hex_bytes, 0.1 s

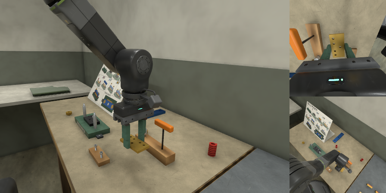R -25 262 437, 0 100 0, -75 0 -67, 44. Base. Camera 342, 1 28 96, 100 -2 0

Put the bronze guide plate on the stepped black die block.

6C47FD7AB7FA807826B1B800800800
